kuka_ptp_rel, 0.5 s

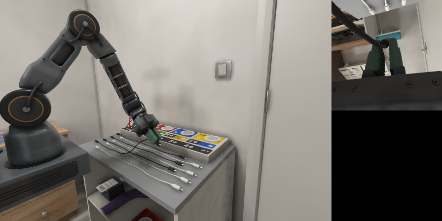R joints 12 29 128 -82 49 -27, 399 -215 914, 0 -76 -65, 100 -4 5, 12. Torso joints 512. Base. Camera -15 -639 1140, 74 65 -18, 66 -75 -3

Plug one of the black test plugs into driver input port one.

PTP_REL {A1 -4.73, A2 -3.74, A3 -12.20, A4 36.06, A5 -2.99, A6 -24.88}
GRIP(0.0)
